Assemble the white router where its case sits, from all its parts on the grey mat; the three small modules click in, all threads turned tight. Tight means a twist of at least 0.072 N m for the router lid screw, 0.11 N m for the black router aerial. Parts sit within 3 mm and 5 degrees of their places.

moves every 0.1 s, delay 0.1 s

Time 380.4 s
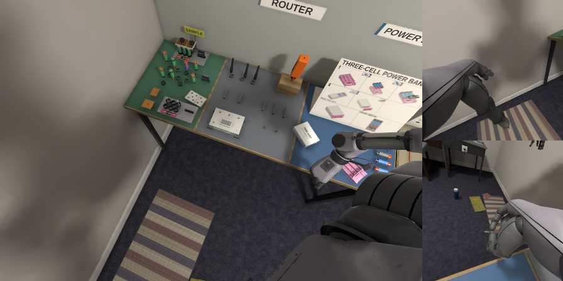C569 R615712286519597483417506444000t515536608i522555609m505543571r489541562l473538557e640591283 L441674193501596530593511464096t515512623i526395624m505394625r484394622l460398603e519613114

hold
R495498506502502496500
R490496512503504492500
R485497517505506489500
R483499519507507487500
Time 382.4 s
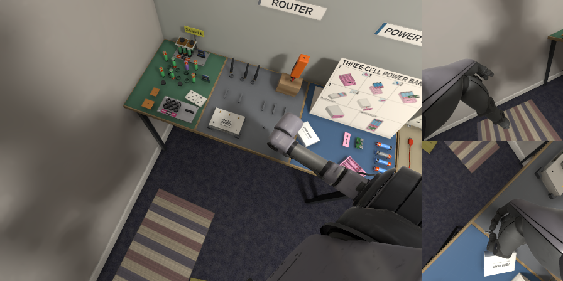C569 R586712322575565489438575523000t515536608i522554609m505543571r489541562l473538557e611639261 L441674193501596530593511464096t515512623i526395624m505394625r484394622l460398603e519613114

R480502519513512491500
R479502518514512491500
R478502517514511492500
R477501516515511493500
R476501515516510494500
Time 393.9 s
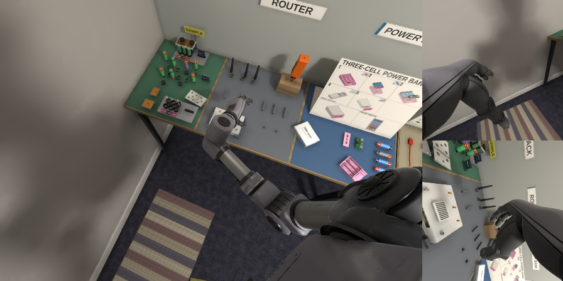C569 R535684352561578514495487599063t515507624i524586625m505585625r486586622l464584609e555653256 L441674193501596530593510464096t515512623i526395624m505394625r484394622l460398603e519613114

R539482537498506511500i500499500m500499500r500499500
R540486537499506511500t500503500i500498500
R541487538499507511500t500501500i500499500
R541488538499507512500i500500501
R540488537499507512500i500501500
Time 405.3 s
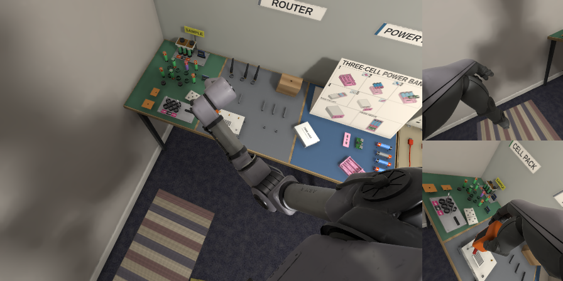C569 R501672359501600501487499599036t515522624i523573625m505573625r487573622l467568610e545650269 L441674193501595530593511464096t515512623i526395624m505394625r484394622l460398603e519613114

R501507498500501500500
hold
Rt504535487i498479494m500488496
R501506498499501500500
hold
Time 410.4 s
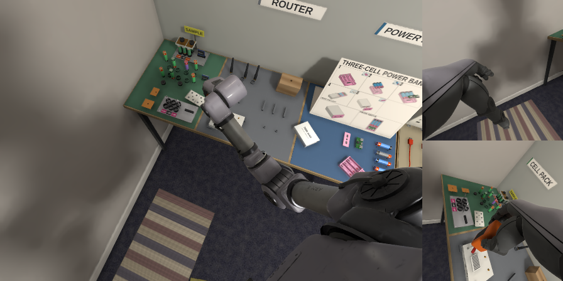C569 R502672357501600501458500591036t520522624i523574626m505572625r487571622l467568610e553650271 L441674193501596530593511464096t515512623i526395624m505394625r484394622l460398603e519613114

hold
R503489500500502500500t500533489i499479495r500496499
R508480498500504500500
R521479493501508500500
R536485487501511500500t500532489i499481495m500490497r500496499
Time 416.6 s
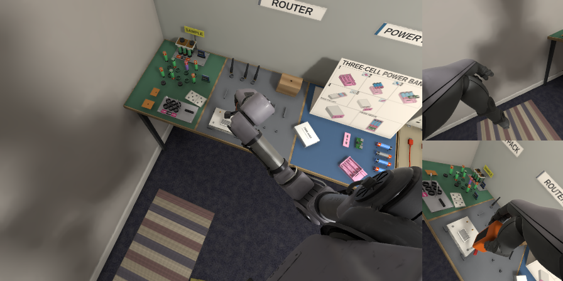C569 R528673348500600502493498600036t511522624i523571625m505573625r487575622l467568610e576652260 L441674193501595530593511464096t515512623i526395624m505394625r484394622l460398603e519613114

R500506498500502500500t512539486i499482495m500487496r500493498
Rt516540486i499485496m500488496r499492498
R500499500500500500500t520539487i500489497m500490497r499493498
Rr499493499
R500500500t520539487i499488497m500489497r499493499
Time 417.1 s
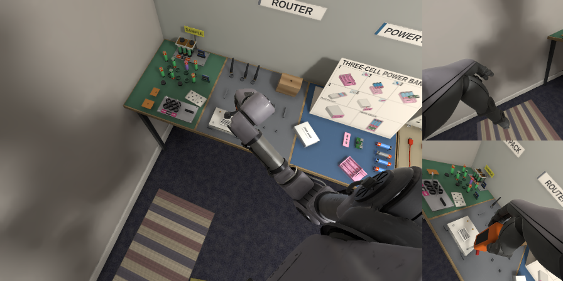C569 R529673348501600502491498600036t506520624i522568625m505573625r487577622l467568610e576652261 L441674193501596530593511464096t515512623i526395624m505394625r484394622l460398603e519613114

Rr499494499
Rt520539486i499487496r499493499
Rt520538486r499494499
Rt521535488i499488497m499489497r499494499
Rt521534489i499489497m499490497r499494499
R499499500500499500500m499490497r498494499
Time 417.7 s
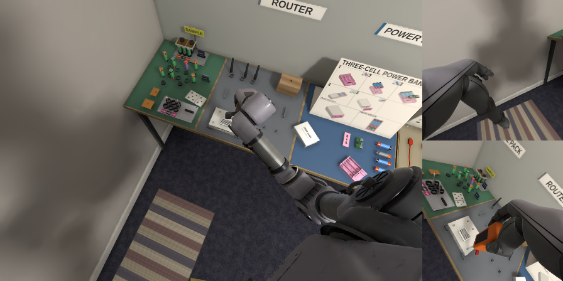C569 R529673348501600502490498599036t509520624i522569625m505573625r487577622l467568610e577652261 L441674193501596530593510464096t515512623i526395624m505394625r484394622l460398603e519613114

R499499499500493500500t520533489m499490497r498495499
R500499499501488500500m499490497r498495499
R500500499501486500500t518534489i499487497m499490497r498495499
R499500499500486500500t515537487i499483496m499489497r498495499
R499499499500486500500t512539485i499480494m499488496r498495499
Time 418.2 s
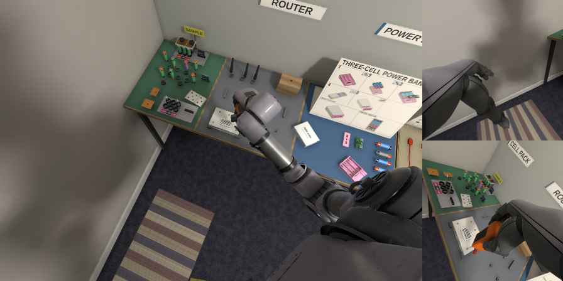C569 R529673347501600502472498596037t517521624i523572625m505573625r487574621l467568610e584650263 L441674193501596530593510464096t515512623i526395624m505394625r484394622l460398603e519613114

R500500499500490501500t509537485i498479494m499488496r498496500
R500499500t506536486m499489496r498497500
Rt503534487r499497500
R499499500500502500500r499497500
R500499500500502500500t502534488r499497500
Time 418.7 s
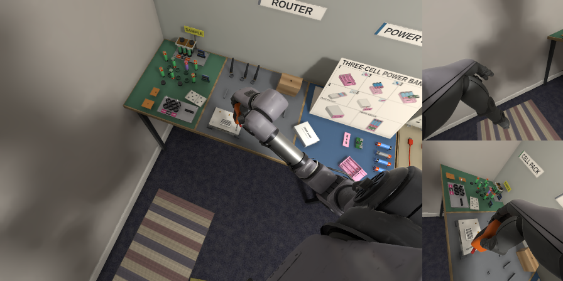C569 R528673347500600502458498591036t522523624i523574626m505572625r487571621l467568610e591648266 L441674193501596530593510464096t515512623i526395624m505394625r484394622l460398603e519613114

Rr499497499
R500500500500498500500t502534488r499496499
R500500500500492500500t502533488i499479494r499497499
R501500500500492500500t501533488i499479494m500490497r499497500
R501500500500496500500t500533488i499479494r499498500
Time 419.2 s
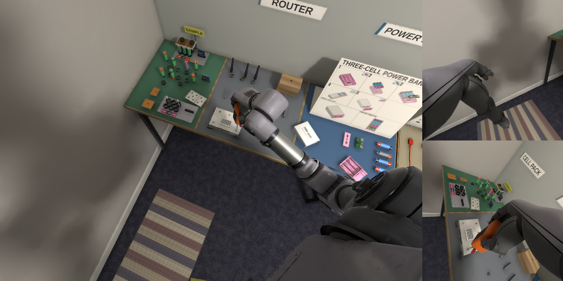C569 R528673347500600502454498589036t521522624i523574626m505572625r487570621l467568610e593647266 L441674193501596530593511464096t515512623i526395624m505394625r484394622l460398603e519613114

Rt499533488i499479494r499497500
Ri499479494r499497499
Ri499479494r499496499
hold
Rt500533489i499480495r499496499
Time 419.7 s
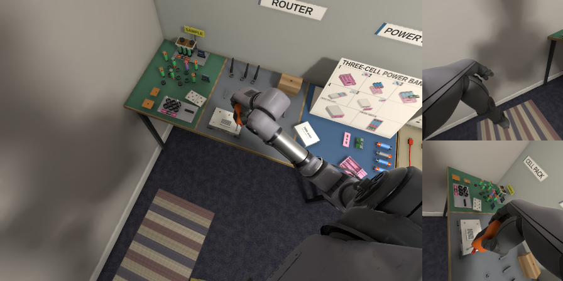C569 R529673347500600502451498587036t519522624i523573625m505572625r487571622l467568610e594646267 L441674193501596530593511464096t515512623i526395624m505394625r484394622l460398603e519613114

hold
R500499500
R500497500
R500496500t500533489i499481495r499496499
R500496501500499500500
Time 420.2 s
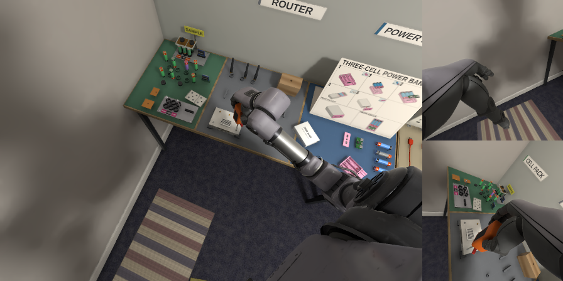C569 R529672347500600502451498587036t517522625i523573625m505572625r487572622l467568610e595646267 L441674193501596530593511464096t515512623i526395624m505394625r484394622l460398603e519613114

hold
Rt501532489i499482495m500490497r499496499
hold
hold
R503494503
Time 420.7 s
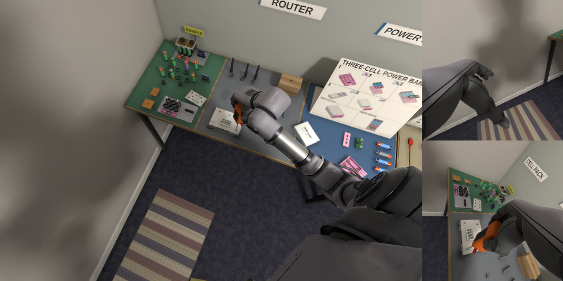C569 R529672347500600502450498587036t515522624i523572625m505573625r487573622l467568610e595646268 L441674193501596530593511464096t515512623i526395624m505394625r484394622l460398603e519613114

R508486507500502500500
R519482518501506500500
R531484529501511500500
R539488537500514500500
R542491539500515500500
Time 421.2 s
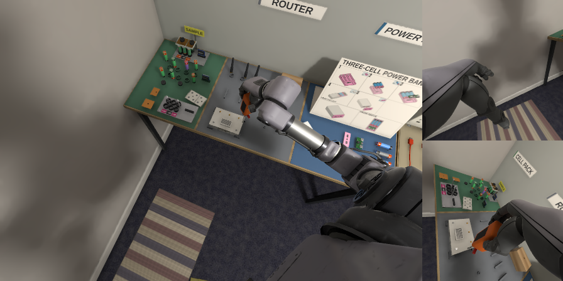C569 R538666356500600503460498592036t515522624i523572625m505573625r487573622l467568610e606637277 L441674193501595530593510464096t515512623i526395624m505394625r484394622l460398603e519613114

R542492539500515500500
R541493538500515500500
R542493539500516500500
R542493540501516500500
R541493538501515500500
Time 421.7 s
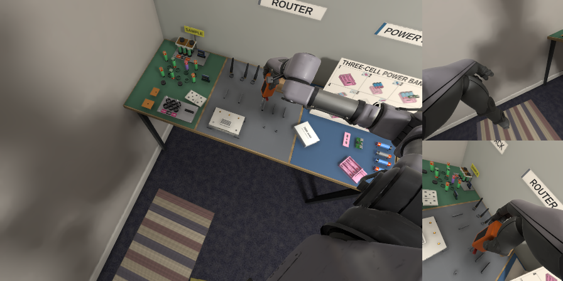C569 R559663376500600502486498599036t515522624i523572625m505573625r487573622l467568610e624609295 L441674193501595530593510464096t515512623i526395624m505394625r484394622l460398603e519613114

R542493539501515499500
R543493539500515499500
R541493539500515500500
R542492540501515500500
R541493539501515499500i499482496r499496499
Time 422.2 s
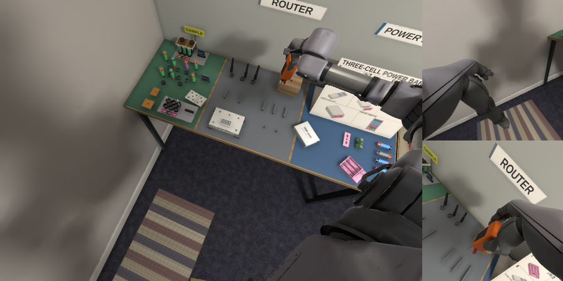C569 R581659396500600502513498599036t515522624i523572625m505573625r487573622l467568610e625599302 L441674193501595530593511464096t515512623i526395624m505394625r484394622l460398603e519613114

R540496536501514499500
R535498533500513499500
R526502525500509499500
R513507514500505499500i500483495r499496499
R506508506t502531490i500483495m500490497r499496499
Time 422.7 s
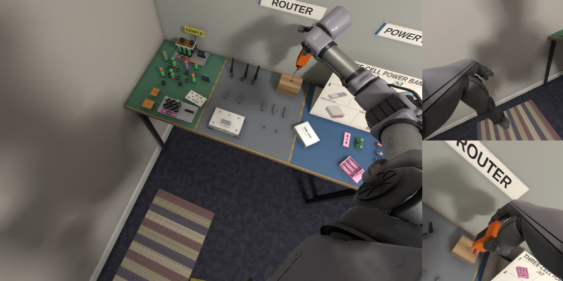C569 R598659412501600502533498594036t515522624i523572626m505573625r487574622l467568610e612610307 L441674193501596530593511464096t515512623i526395624m505394625r484394622l460398603e519613114

Rt502530490i500483495r499496499
Ri500484496r499496499
Rt503531490i500483496r499496499
Rt503533489i499483496r499496499
Ri499482496r499496499
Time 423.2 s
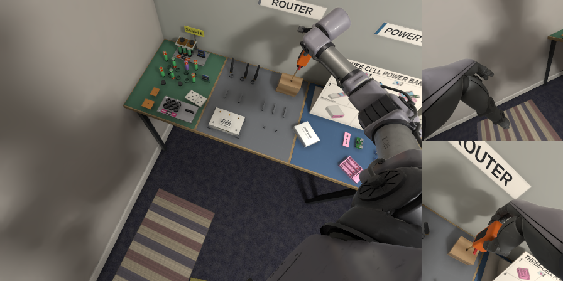C569 R599660413502600502534498594036t514522624i523572625m505573625r487574622l467568610e609612308 L441674193501596530593511464096t515512623i526395624m505394625r484394622l460398603e519613114

R500500500i499482495r499496499
R500505500i499482495m500489497r499496499
R500511500i499482495r499496500
R499516500t504532489i499483495r499496500
R499520501i500483495r499496499
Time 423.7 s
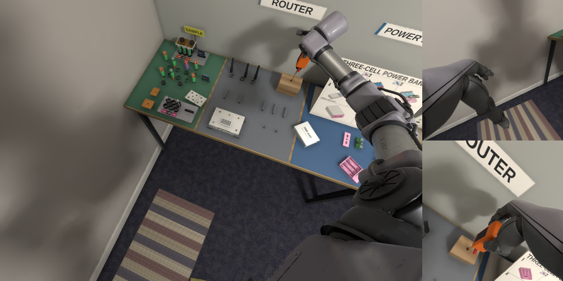C569 R599664413502600502534498594036t514522624i523572625m505573625r487574622l467568610e608614308 L441674193501596530593511464096t515512623i526395624m505394625r484394622l460398603e519613114

R500523501i500483496r499495499
R500522501i499483495r499495499
R500520500t503533489i499482496r499496499
R500518500i499482496r499496499
R500513500i499482496r499496499
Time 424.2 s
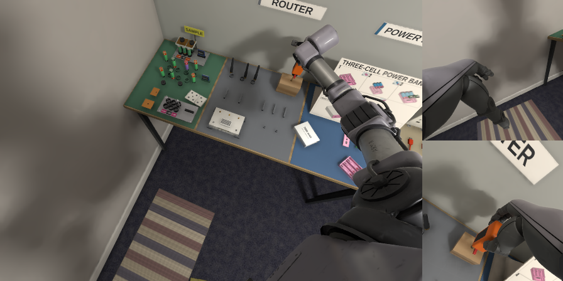C569 R599675413502600502534498594036t515522624i523572625m505573625r487574622l467568610e601619307 L441674193501596530593511464096t515512623i526395624m505394625r484394622l460398603e519613114

R500509500i499482495r499496499
R500503501t504532489i500483495r499496499
Rt504531490i500483496m500490497r499496499
Ri500483496r499496500
Rt503531490i500483496r499497500
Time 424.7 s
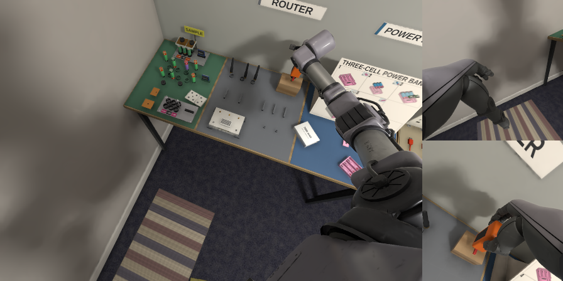C569 R599679413502600502534498594036t515522624i523572626m505573625r487574622l467568610e599621307 L441674193501596530593511464096t515512623i526395624m505394625r484394622l460398603e519613114

R500500500t502522494i500488497m500493498r499498500
Rt500507499i500496499m500498499r500499500
Rt500499500i500501500m500501500r500500499
Rr500501500l500501500
Ri500501500m500501500r500501500l500502500
Rt500500499i500501500m500501500r500502500
Rt500497500i500503500m500503500r500504500l499504500
Rt500492500i501507500m500506500r499507500l498509500
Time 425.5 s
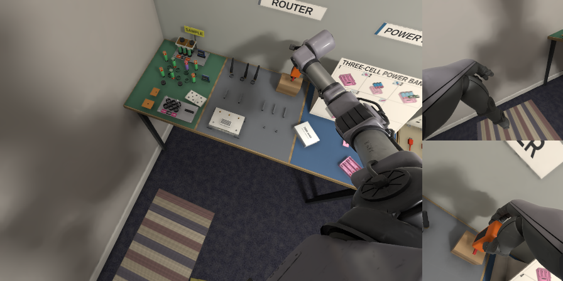C569 R599679413502600502534498594042t515519624i523575626m505575625r487576622l467570610e599621307 L441674193501596530593511464096t515512623i526395624m505394625r484394622l460398603e519613114

Rm500507500r499507500l498510500
Rt500496500i500503500m500504500r500503500
R500498500t501500500m500501500
R500491500t500501500m500498500r500498500
R500483500
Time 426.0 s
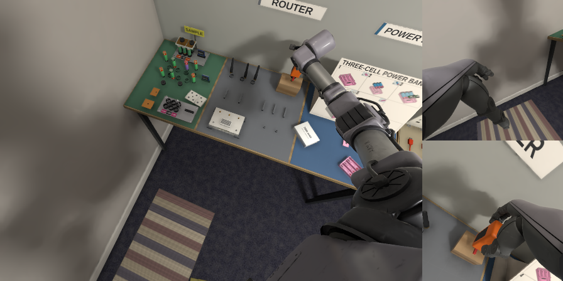C569 R599678413502600502534498594054t515512624i524581626m505582625r486582622l465580610e599621307 L441674193501596530593511464096t515512623i526395624m505394625r484394622l460398603e519613114

R501474501m500499500
R501471500
R500473500
R500481500
R500490500
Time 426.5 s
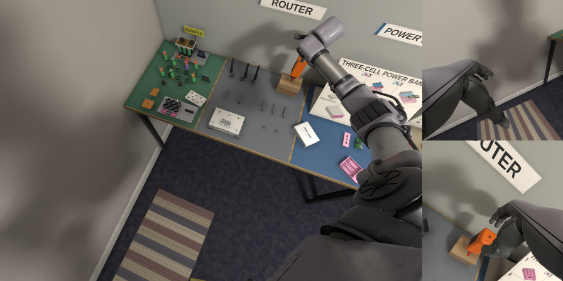C569 R599666413502600502534497594053t515513624i524581626m505580625r486581622l465581610e606616307 L441674193501596530593510464096t515512623i526395624m505394625r484394622l460398603e519613114

hold
hold
hold
hold
R495499490498501498500
R491497479496503497500
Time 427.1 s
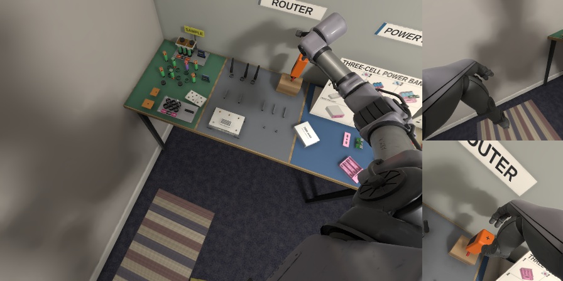C569 R599664413502600502534498594053t515513624i524581626m505580625r486581622l465581610e607614308 L441674193501596530593511464096t515512623i526395624m505394625r484394622l460398603e519613114

R485500466492504494500
R482504457490504492500
R478510451491502491500
R480514451495498493500
R483525455500494499500
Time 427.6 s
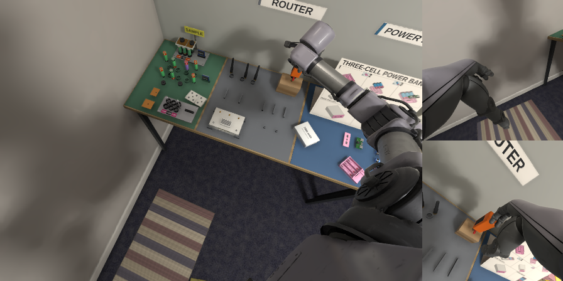C569 R592665395513599490539504592053t515513624i524581626m505580625r486581622l465581610e612616302 L441674193501596530593511464096t515512623i526395624m505394625r484394622l460398603e519613114

R487535462504490505500
R492545474505489510500
R496549485505489511500
R499544494504492510500
R500532498503494507500
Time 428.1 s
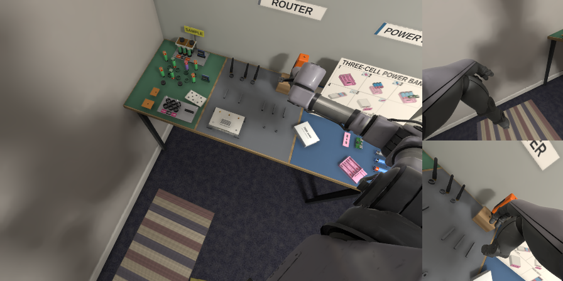C569 R586684379506600497524501597053t515513624i524581626m505580625r486581622l465581610e622618289 L441674193501596530593510464096t515512623i526395624m505394625r484394622l460398603e519613114

R500518500
hold
R500501500
hold
hold
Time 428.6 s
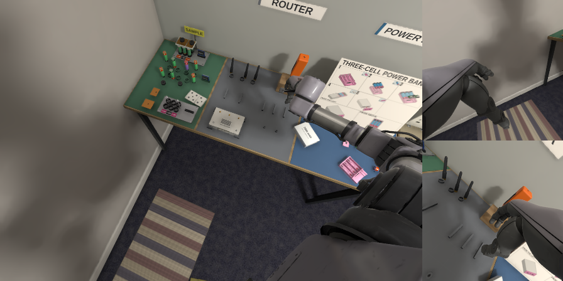C569 R585692378500600500519500598053t515513624i524581626m505580625r486581622l465581610e620622285 L441674193501596530593511464096t515512623i526395624m505394625r484394622l460398603e519613114

hold
R500497500 L500498500
R500491500e500491500 L500491500e500491500
R500483501e500482500 L500483500e500482500
R500476501e501476500 L500476500e500477500
R500476500e502475501 L500476500e500478499
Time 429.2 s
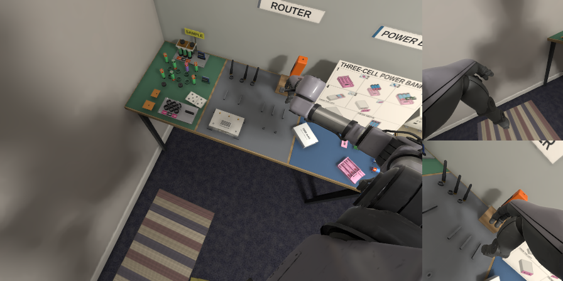C569 R583691377500600500520500598053t515513624i524581626m505580625r486581622l465581610e617622283 L437673193501596530592511463096t515512623i526395624m505394625r484394622l460398603e514613113

R500478499e501477500 L500478500e500478500
R500485500e497485498 L500485500e500482502
hold
hold
hold
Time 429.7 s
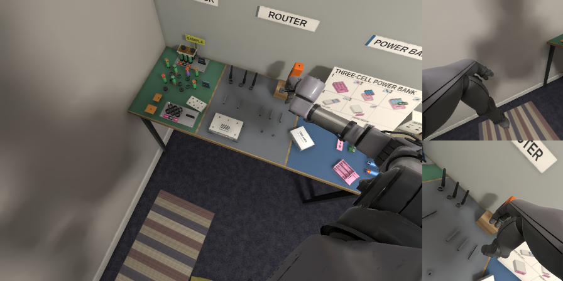C569 R582690382500600500520500598053t515513624i524581626m505580625r486581622l465581610e617620288 L437673198501596530592510463096t515512623i526395624m505394625r484394622l460398603e515610118

R500499500
hold
B501500500
B507501498
B518502495
B530503491
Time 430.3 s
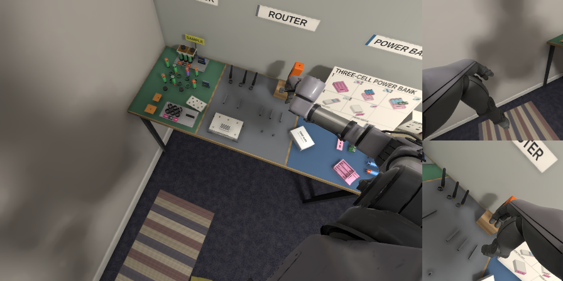C569 R582690382500600500520500598053t515513624i524581626m505580625r486581622l465581610e617620289 L437672198501596530592510463096t515512623i526395624m505394625r484394622l460398603e515610118

B542503487
B550504485
B558505483
B565505481
B570505479
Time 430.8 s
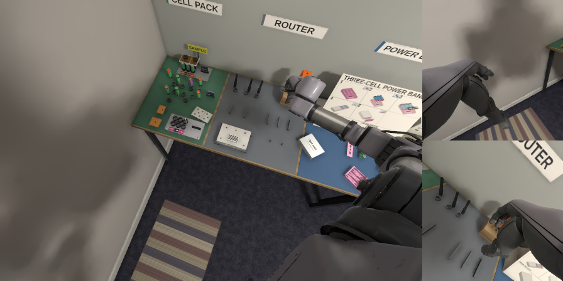C569 R584690381500600500521500598053t515513624i524581626m505580625r486581622l465581610e619620286 L437672199501596530592510462096t515512623i526395624m505394625r484394622l460398603e517610116

B570505479
B569505479
B566505480
B563505481
B556505483
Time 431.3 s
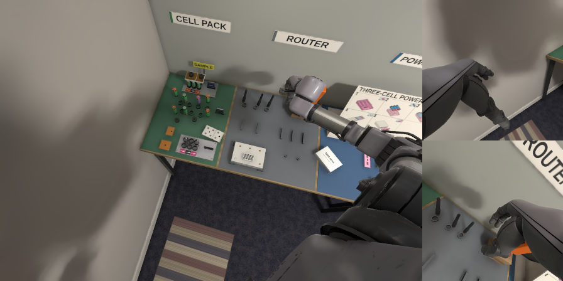C569 R581691381500600500519500598053t515513624i524581626m505580625r486581622l465581610e618621285 L437673195501595530593511464096t515512623i526395624m505394625r484394622l460398603e519612114

B548504485
B540503488
B529502492
B516501495
hold
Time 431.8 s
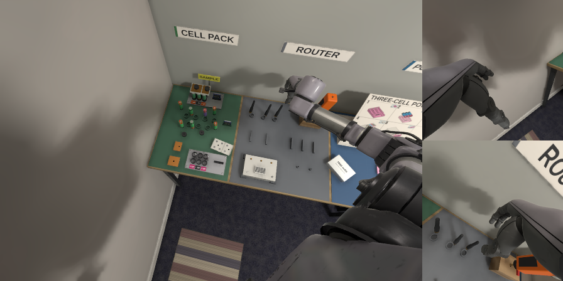C570 R583696377500600500521500598053t515513624i524581626m505580625r486581622l465581610e617626282 L435678195501595530592511462096t515512623i526395624m505394625r484394622l460398603e513617113

hold
hold
hold
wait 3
Rt500496501i500505501m500503500r500496499
Rt500487501i501512501m500511501r502478491l503488499
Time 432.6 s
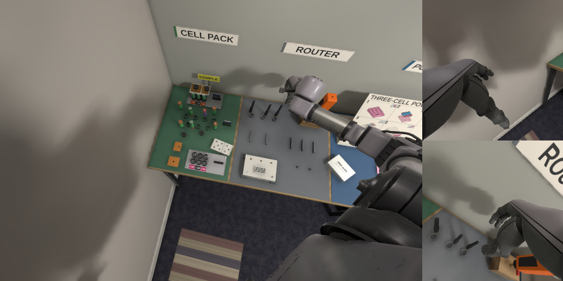C570 R583696376500600500521500598053t515513624i524581626m505580625r486581622l465581610e617626282 L436678194501596530592511462096t515512623i526395624m505394625r484394622l460398603e513616113

Rt500480500i502520500m500519501r503464472l507465486
Rt500480498i502519498m500521500r502466457l508458464
Rm500515499r501483457l505474455
Rl501492470
Rr500500492l500501486
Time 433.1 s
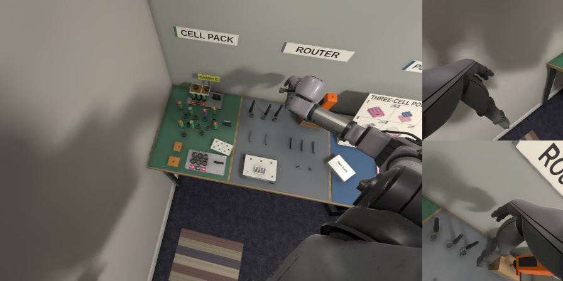C570 R583696376500600500521500598096t515490624i526604625m505604626r489539577l474536575e617626282 L436678194501596530592511462096t515512623i526395624m505394625r484394622l460398603e513616113

Rr500500497l500501495
hold
hold
Rt500503501i500498501l500500499
R500499500t500508502i499494501m500496500
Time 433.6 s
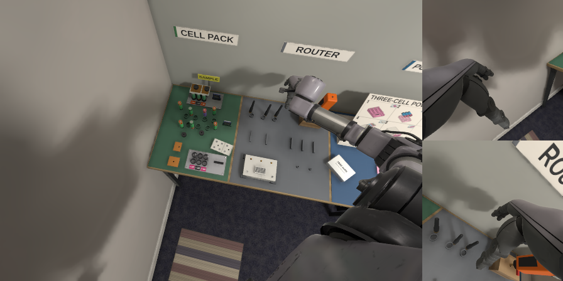C570 R583696376500600500521500598096t515488623i526605624m505606626r489540566l473537560e617626282 L436678194501596530592511462096t515512623i526395624m505394625r484394622l460398603e513616113

Rt500511501i499491501m500493500
R500502500t500512501i499490500m500490500
R500507499t500510500m500489500
R500510499t500510500i499494499m500489500
R501512500t500510500i499493500m500489500
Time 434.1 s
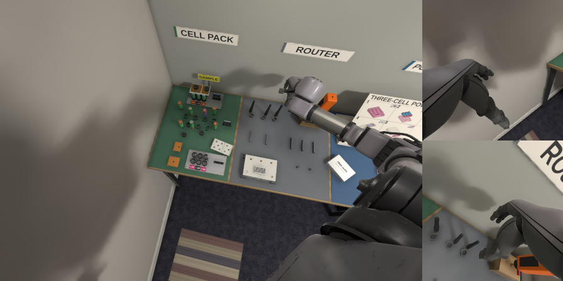C570 R583698376500600500521500598074t515504625i525592626m505594626r489540566l473537559e616627282 L436678194501596530592511462096t515512623i526395624m505394625r484394622l460398603e513616113

R501513500t500510500i499490500m500490500
R500514500t500510500i499489500m500490500
R501515499t500509500i499489500m500489500
R501514499t500509500i499490500m500489500
R500513499t500509500i499490500m500489500
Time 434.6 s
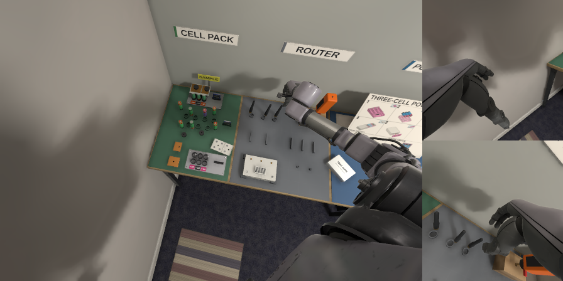C570 R584704376500600500521500598043t515519625i523576626m505577626r489540566l473537559e612632280 L436678194501596530592511462096t515512623i526395624m505394625r484394622l460398603e513616113

R500512500500499500500t500503500i499494500m500494500
R500510500t500504500i500495500m500495500
R501508500t500504499i500497499m500497499
R500506500t501512497i499493498m500494498r500501498l500500498
R500505500t500501500i500499500m500499500r500501500l500500501
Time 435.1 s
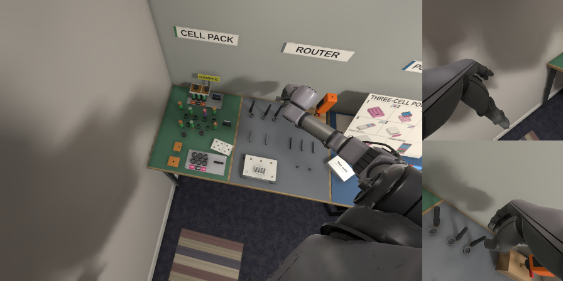C570 R584710376500600500520500598024t515527624i522566625m505566625r489540566l473537559e608636279 L436678194501596530592511462096t515512623i526395624m505394625r484394622l460398603e513616113

R500503500l500500501
Ri500503501m500502501r500500501l500500501
Rt500498500
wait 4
R501500499
hold
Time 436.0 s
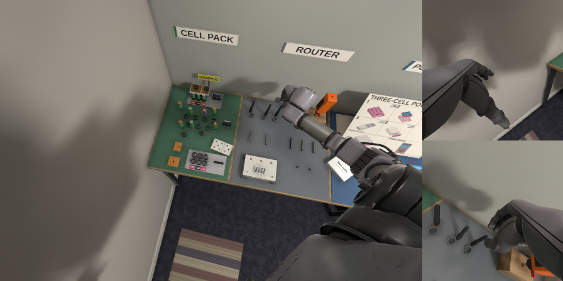C570 R584711376500600500520500598024t515527624i522566625m505566625r489540566l473537560e607637279 L436678194501596530592511462096t515512623i526395624m505394625r484394622l460398603e513616113

hold
hold
R499508500
R500517501
R499527501
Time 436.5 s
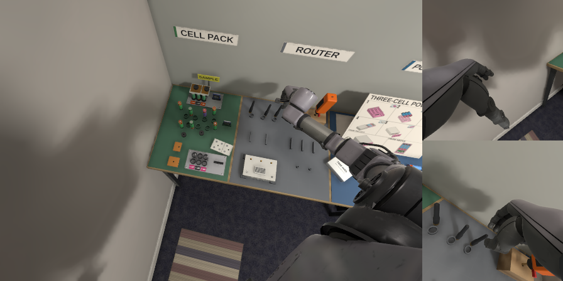C570 R584713376500600500520500598024t515527624i522566625m505566625r489540566l473537560e606637279 L436678194501596530592510462096t515512623i526395624m505394625r484394622l460398603e513616113

R500534500500501501500
R500537499
R500536499
R499529500
R499521500
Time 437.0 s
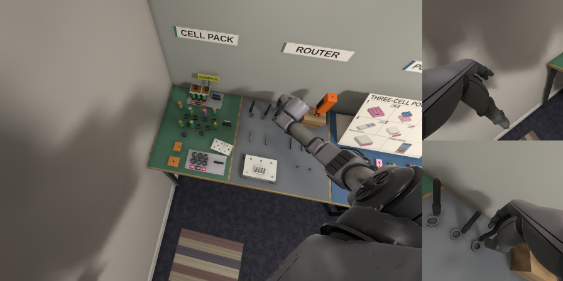C570 R584730376499600500521501598024t515527624i522566625m505566625r489540566l473537560e593644280 L436678194501596530592511462096t515512623i526395624m505394625r484394622l460398603e513616113

R500514500
R500510500
hold
R500502500
hold
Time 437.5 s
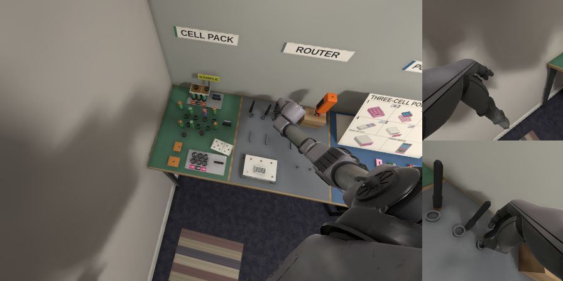C570 R584736376499600500521500598024t515527624i522566625m505566625r489540566l473537560e586646282 L436678194501596530592511462096t515512623i526395624m505394625r484394622l460398603e513616113

Rt500502500i500498500m500498500
Rt500505500i500495500m500495500
Ri499495500m500495500
Rt500504500i499494500m500495500
Rt500504500i499494500m500495500
Rt500504500i500495500m500495500
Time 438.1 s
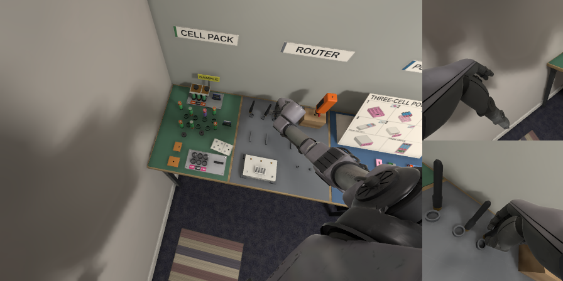C570 R584736376499600500521500598014t515532624i522561626m505561625r489540566l473537560e586646282 L436678194501596530592511462096t515512623i526395624m505394625r484394622l460398603e513616113

Rt500501499i500499499m500499499
Rt501511496i500495498m500495497r500500498l500500499
Rt502521492i499490496m500491495r500500497l500500497
Rt503527489i499487495m500487494r500500497
Rt503522491i499489495m500489494r500500497l500500497
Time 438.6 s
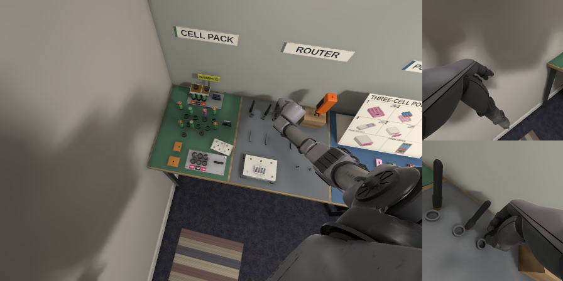C570 R584736376499600500521500598008t515535623i521557625m505558625r489540564l473537558e586646282 L436678194501596530592511462096t515512623i526395624m505394625r484394622l460398603e513616113

Rt502517494i499491496m500490495r500500497l500500498
Ri499491497r500500497l500500498
Rm500490496r500500497l500500498
Rr500501497l500501498
R500498500500499500500
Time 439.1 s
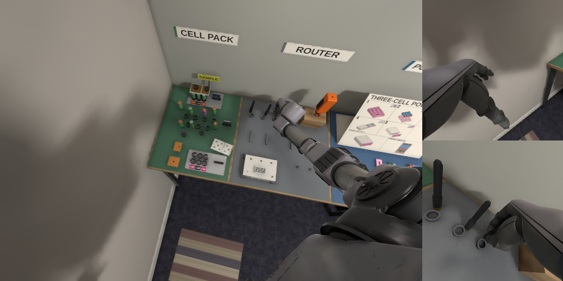C570 R584736376499600500521500598007t515535624i521557625m505558625r489540560l473537555e586646282 L436678194501596530592511462096t515512623i526395624m505394625r484394622l460398603e513616113

R501489501r500501498l500501498
R501477500500497500500
R498464495501493499500
R493458487501489499500t502517494m500490495r500501499l500501499
R485465475500487499500t502520493i499489496m500489495
